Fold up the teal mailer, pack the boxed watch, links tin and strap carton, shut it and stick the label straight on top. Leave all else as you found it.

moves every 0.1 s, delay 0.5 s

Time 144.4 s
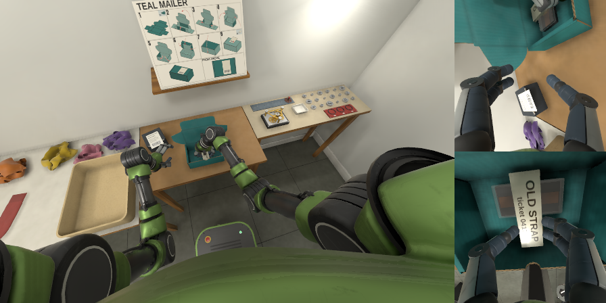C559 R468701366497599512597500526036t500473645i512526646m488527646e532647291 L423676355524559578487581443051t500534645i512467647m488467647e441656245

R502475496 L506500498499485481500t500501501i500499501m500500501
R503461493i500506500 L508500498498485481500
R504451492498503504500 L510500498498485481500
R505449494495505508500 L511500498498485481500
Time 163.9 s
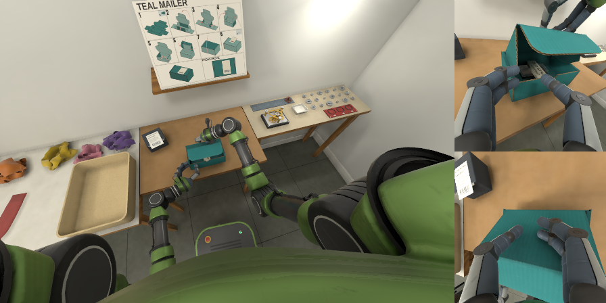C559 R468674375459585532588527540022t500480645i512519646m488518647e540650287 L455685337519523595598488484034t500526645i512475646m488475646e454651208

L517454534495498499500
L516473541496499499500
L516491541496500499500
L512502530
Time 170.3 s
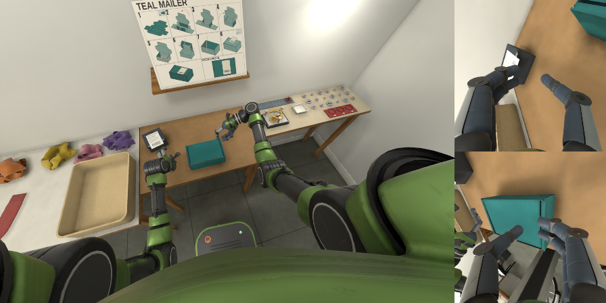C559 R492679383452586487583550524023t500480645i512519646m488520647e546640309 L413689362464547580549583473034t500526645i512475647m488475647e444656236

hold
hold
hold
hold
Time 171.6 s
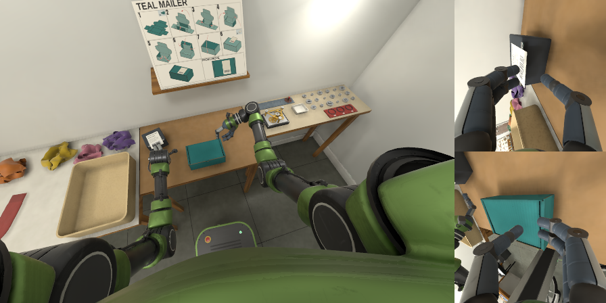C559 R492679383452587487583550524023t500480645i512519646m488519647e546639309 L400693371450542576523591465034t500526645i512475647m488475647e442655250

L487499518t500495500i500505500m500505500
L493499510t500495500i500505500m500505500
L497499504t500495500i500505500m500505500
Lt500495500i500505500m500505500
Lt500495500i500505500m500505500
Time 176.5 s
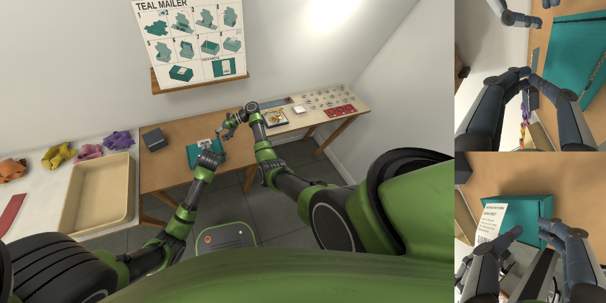C559 R492679384452587487583550524023t500480645i512519646m488519647e545639310 L473672362475542587512591460000t500506643i512493646m488493646e449656245

Lt500494498i500511494
L500501498
hold
hold
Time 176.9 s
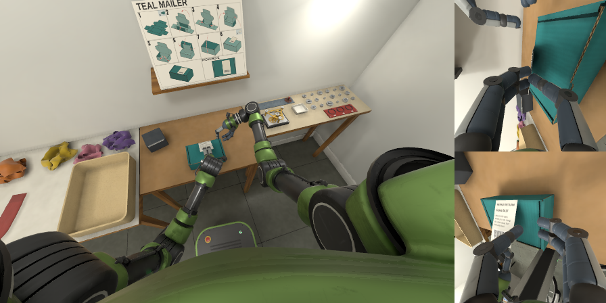C559 R492679384452587487583550524023t500480645i512519646m488519647e546639310 L473680360475542587512591460000t500506643i512493646m488493646e448656242

Lt500492497i500508496m500510495
L500499499500501500500t500491496i500505498m500508496
L500498498500502500500
L500498498500504500500t500495498i500502499m500505497
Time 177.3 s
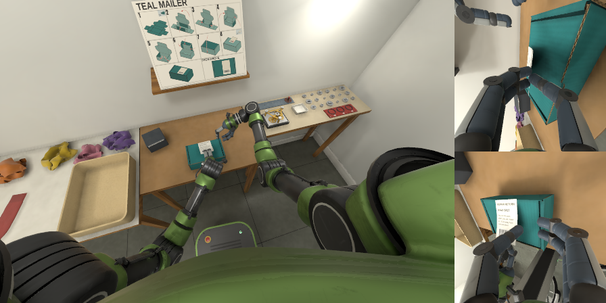C559 R492679384452587487583550524023t500480645i512519646m488519647e545639310 L474683359475542587512591460000t500507644i512495645m488495646e447656240

L500497496500507500500i500503499
L500497495500510500500m500505498
L500497495500511500500
L500498495500510500500
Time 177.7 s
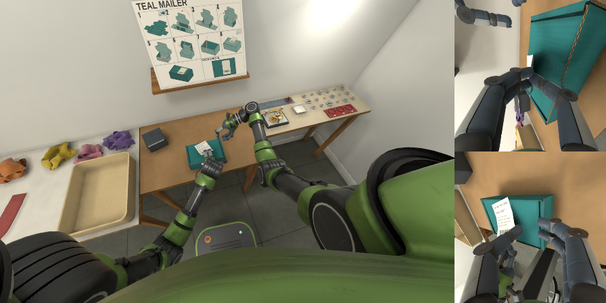C559 R492679384452587487583550524023t500480645i512519646m488519647e545639310 L474683359476542587511591460000t500507645i512497644m488496645e447656240

L500499497500507500500
L500499498500505500500
hold
hold
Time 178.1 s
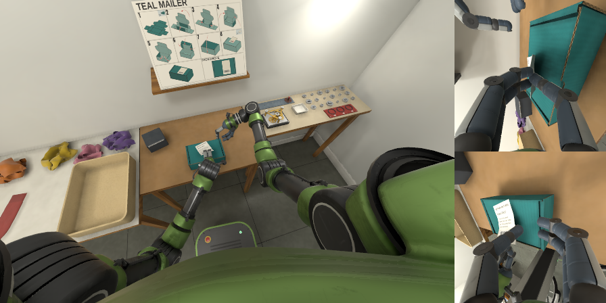C559 R492679384452587487583550524023t500480645i512519646m488519647e545639310 L474682358485542589507591458000t500507645i512496645m488496645e446656237

hold
L498499498500502500500
L496499497500503500500
L493499497500506500500
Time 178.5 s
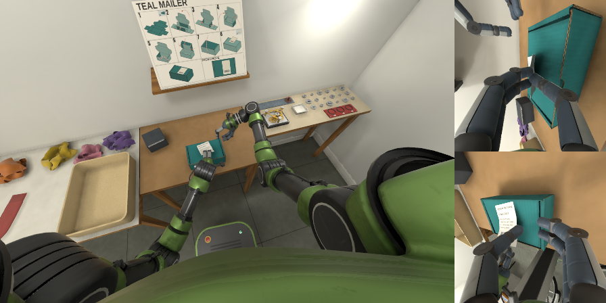C559 R492679384452587487583550524023t500480645i512519646m488519647e546639310 L474682357491542590504591458000t500507645i512496645m488496645e445656236

L491499497500508500500
L489498497501509500500
L489498497501509500500
L491499497500508500500
L493498498500506500500
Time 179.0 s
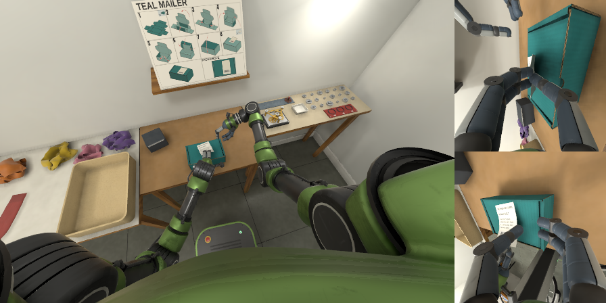C559 R492679384452587487583550524023t500480645i512519646m488519647e545639310 L473682357493542590503591458000t500507645i512496645m488496645e444656234

hold
Lt500494498i500503500
hold
hold
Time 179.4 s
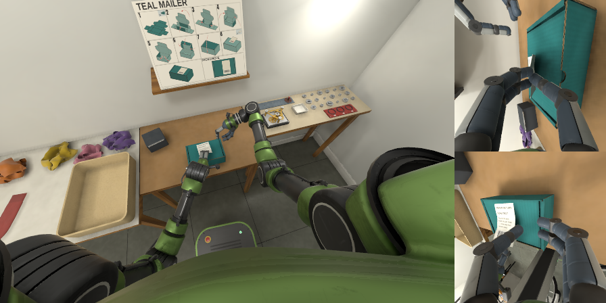C559 R492679384452587487583550524023t500480645i512519646m488519647e546639310 L471682356502542591499591458000t500507645i512496645m488496645e443656232

hold
R487500494 L499500498500502500500t500493497i500504498m500506498
R474500488 L497500498500503500500
R463501484 L495500498500504500500
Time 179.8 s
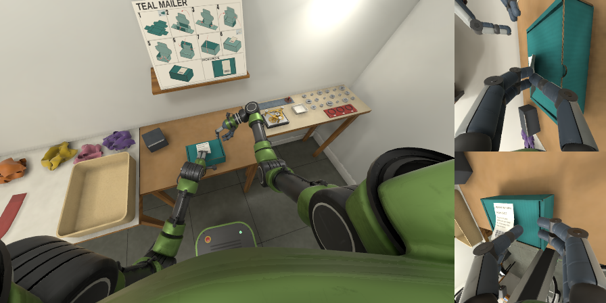C559 R492679384452587487583550524023t500480645i512519646m488519647e546639310 L469681356506542590497591458000t500507645i512496645m488496645e443656231

R460501483 L494499498500505500500
R460501484500501500500 L494499498500504500500
R461501483 L496499498500503500500
R461501483 L498501498500502500500
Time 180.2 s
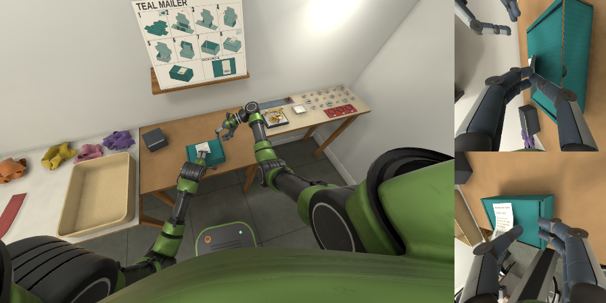C559 R490679383452587487583550524023t500480645i512519646m488519647e544640309 L469681356507542590497591458000t500506645i512496646m488496646e443656230

R462502483 L500504497498501500500
R465504485 L501506497495500499500
R470508487 L501507497492500498500
R480512491 L501508497489500497500
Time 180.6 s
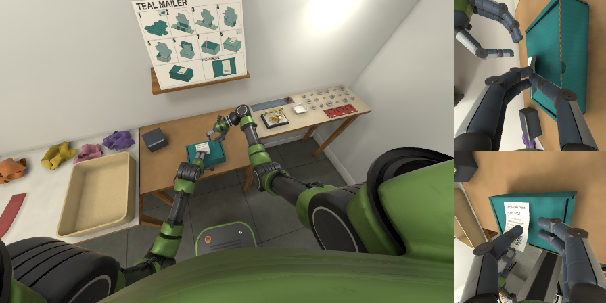C559 R479680379452587487583550524023t500480645i512519646m488519647e541641306 L468681355512542590495591458000t500506645i512496646m488496646e443656229

R490515495 L501507498488500496500
R497516498 L501505498490500497500
R500515499
R501511499
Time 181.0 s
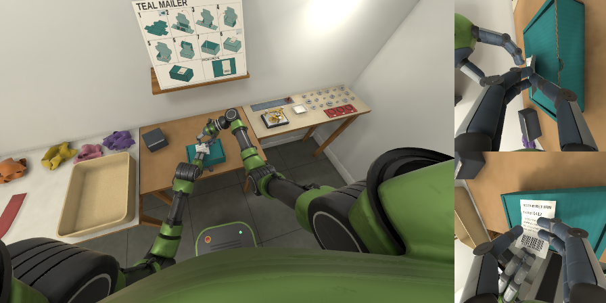C559 R466681373452587487584550524023t500480645i512519646m488519647e536642303 L467683355513544589494590456000t500506645i512496646m488496646e443656229

R501508499
hold
Ri500501501
hold
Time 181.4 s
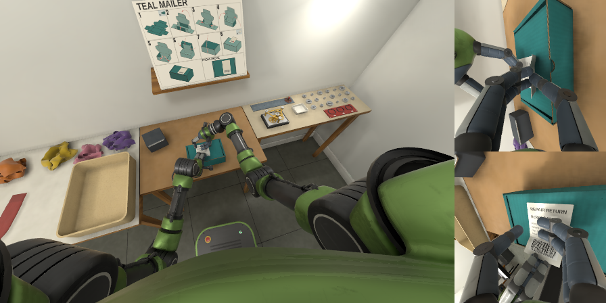C559 R460686371452587487583550524023t500480645i512519646m488519647e534642303 L467685354515554583498584445000t500506645i512496646m488496646e445656234

Ri500503502m500503501
Ri500504502m500504501
Ri500505502
R499503499m500505502 L500499500t500496498i500502499m500503499
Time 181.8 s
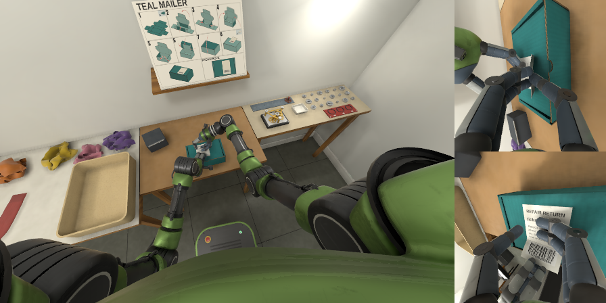C559 R460689371452587487583550524020t500480645i512517645m488517646e534642303 L467686354515556581498583444000t500506645i512496646m488496646e445656235

R499504499i500506502m500505502 L500498500t500499500i500501500m500501500
Ri500507502m500506502 L500497499t500502500i500498500m500498500
R500505499i500507503 L500495499t500503500i500497500m500497500
Ri500508503 L500495499t500504500i500495500m500496500
Rm500507502 Lt500507499i500491500m500491500
Ri500509503 Lt500514499i500486501m500486501
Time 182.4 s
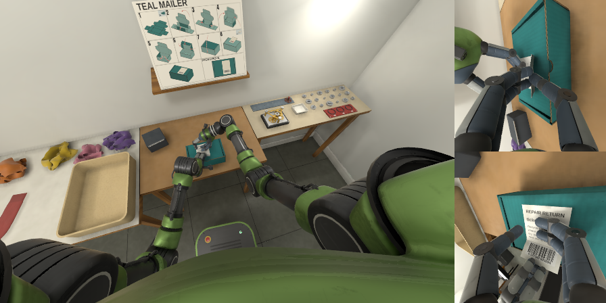C559 R460689372452587487584550524020t500480645i512516646m488517646e534642303 L467686354515556581498583444000t500506645i512495646m488496646e445656235

Ri500510503m500508503 Lt500514499
Rm500509503 L499499498t500512499
Ri500511503 Lt500506499i500496500m500496500
Ri500511503m500509503 L500499498t500498501
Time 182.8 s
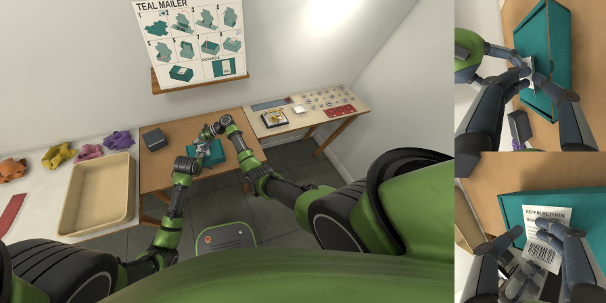C559 R460689372452587487583550524019t500480645i512516646m488517646e534642303 L467685354515556581498583444002t500512646i512492646m488492646e444656236

R500505499i500512503m500510503 L501497495t500495501
L503494490
Ri500512503m500510503 L505490483
Ri500513503 L504486476501499500500
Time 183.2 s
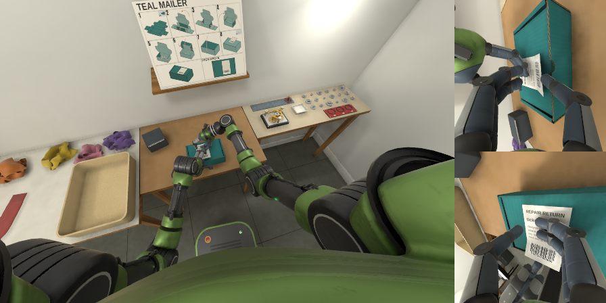C559 R460689372452587487583550524020t500480645i512517646m488517646e534642304 L467684354515556581498583444031t500528645i512479647m488480647e444656236

Rm500511503 L491484470504495501500
Ri500513503 L475482468507490501500
Ri500514503 L458483471508486501500
Rm500511503 L446485477508484501500
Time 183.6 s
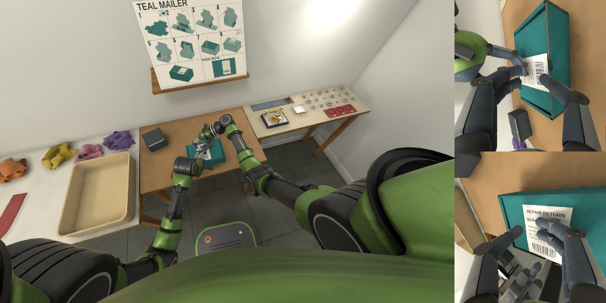C559 R460688372452587487583550524020t500480645i512517646m488518646e534642304 L468682351515556581498583444027t500523646i512478647m488479647e444656233

L440488482507483500500
L438489484507483500500
L438489484506484500500
Ri500514504m500511503 L441490484506485500500
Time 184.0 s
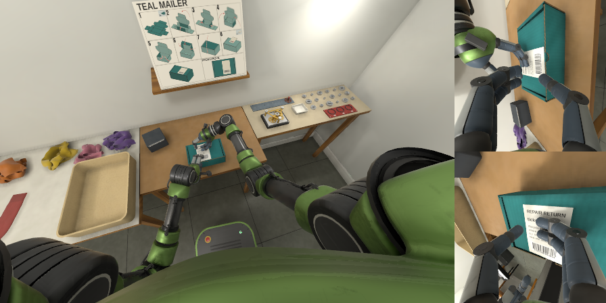C559 R460688372452587487583550524021t500480645i512518646m488518646e534641304 L462677342507551586502586449027t500523646i512478647m488479647e442655221

L458493488504489500500
L478496494
hold
Ri500514503
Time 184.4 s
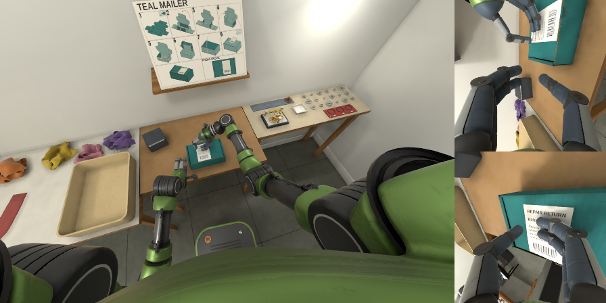C559 R460688372452587487583550524022t500480645i512518646m488519646e534641304 L443673336492545589510589456027t500523646i512478647m488479647e444653212

hold
L501500500
hold
hold
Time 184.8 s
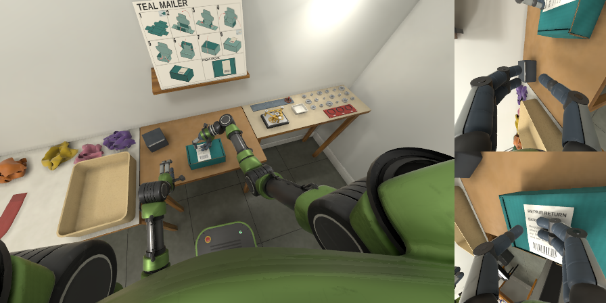C559 R460688372452587487583550524022t500480645i512519647m488519647e534641304 L429671333482541589516591461027t500523646i512478647m488479647e449651207

L501501501
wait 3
R502499499
R501492500
R500491507
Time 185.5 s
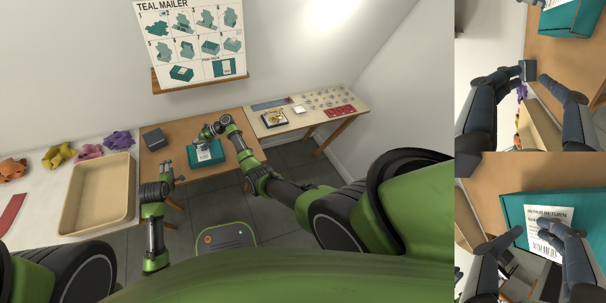C559 R460688372452587487583550524022t500480645i512519647m488519647e534641304 L429671333482541589515591462027t500523646i512478647m488479647e449651207

R499495514i500510501m500506501 L501499499
R499503513i500504500m500496498
R499509507i500501500m500492498
R500511501i500499500m500492498
Ri500500501m500494499
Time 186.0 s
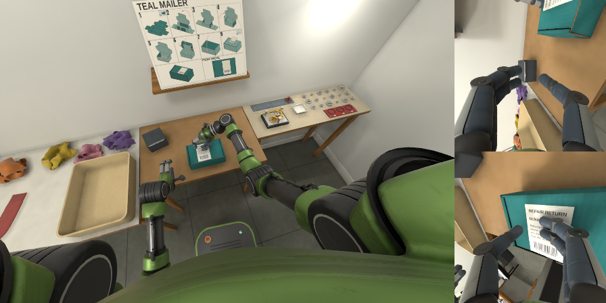C559 R460686372452587487584550524030t500480645i512527649m488527649e534641304 L430671333482541589516591461027t500523646i512478647m488479647e449651206

R499500498i500501501m500497499
R499491495i500502501
R503488481
R509489464i500499500
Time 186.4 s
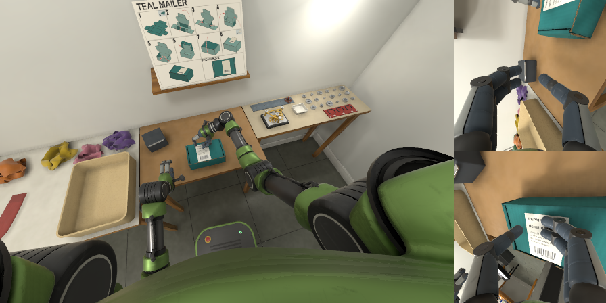C559 R460687376452587487583550524026t500480645i512524647m488522647e533639308 L430671333482541589515591461027t500523646i512478647m488479647e449651206

R514497451i500497499
R515503449i500496499
R511510464
R506514481
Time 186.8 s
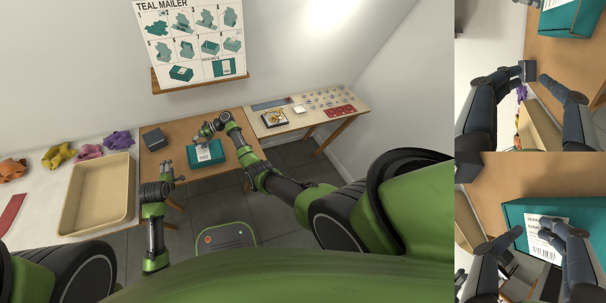C559 R460686374452587487584550524024t500480645i512523647m488519647e534640305 L430671332482541589516591461027t500523646i512478647m488479647e449651206

R501513495
hold
R500496499
R501488499
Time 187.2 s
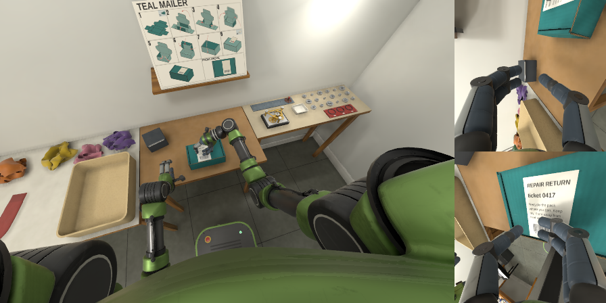C559 R464686361452587487584550524023t500480645i512520647m488519646e538647294 L430671333482541589515591462027t500523646i512478647m488479647e449651206

R500487499
R501491499
hold
hold
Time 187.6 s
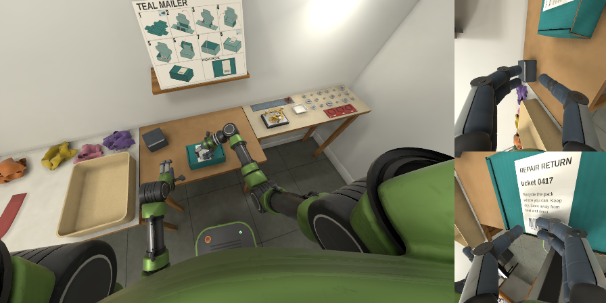C559 R465689358452587487583550524021t500480645i512517646m488518646e539649290 L430671333482541589515591461027t500523646i512478647m488479647e449651206

hold
R514483503t500496500i500505500m500505500 Lt500504500i500496500m500496500
R529468507t500487500i500513500m500513500 Lt500512500i500488500m500488500
R546463512t500479500i500521500m500521500 Lt500520500i500480500m500480500
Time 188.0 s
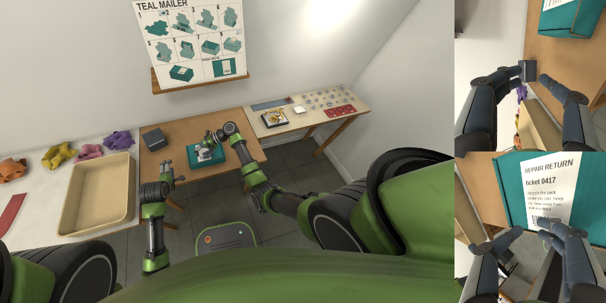C559 R465686358452587487583550524022t500480645i512519646m488519646e539649290 L430671333482541589515591461027t500523646i512478647m488479647e449651206

R556471513t500480500i500520500m500520500 Lt500517500i500482500m500482500
R562480515
R563485515 Li500495500
R564488516t500498500
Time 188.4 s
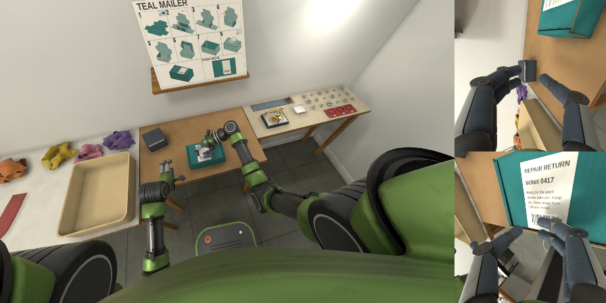C559 R469681359452587487583550524031t500476646i512523646m488523646e541649290 L430671333482541589516591461035t500527646i512475647m488475647e449651206

R564488516
R565488516
R561489514
R543492509
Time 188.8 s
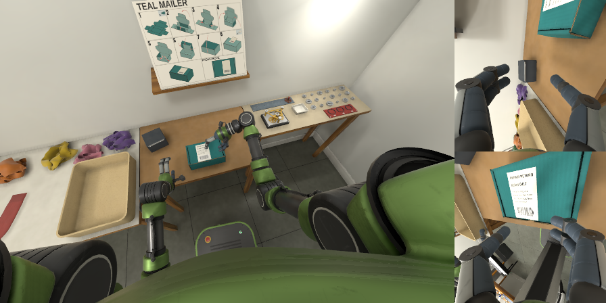C559 R488673364452587487583550524069t500456646i512542647m488542646e546649292 L430671333482541589515591461068t500543646i512458647m488458647e449651206

R522496504
hold
hold
hold
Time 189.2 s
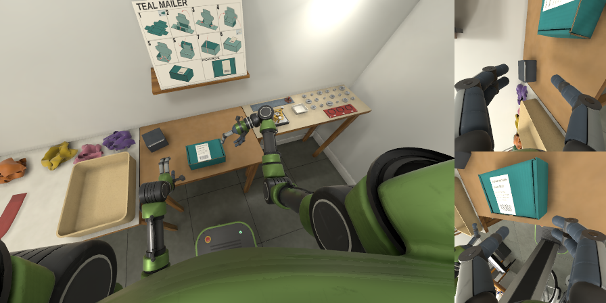C559 R507670369451586487583550524070t500456646i512543646m488543646e551648295 L430671333482541589515591461069t500544646i512457647m488457647e449651206

R500499499
hold
L500499498
L499499498
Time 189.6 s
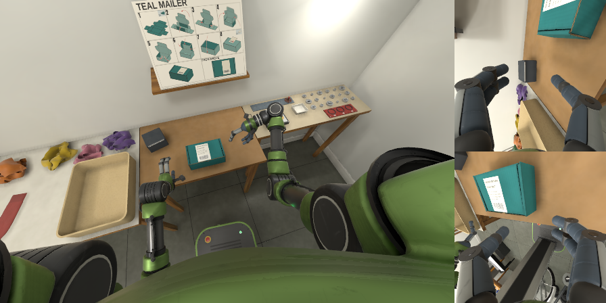C559 R515668371452587487583550524070t500456646i512543646m488543646e554647298 L429671333482541589515591461069t500544646i512457647m488457647e449651206

hold
hold
hold
hold
hold
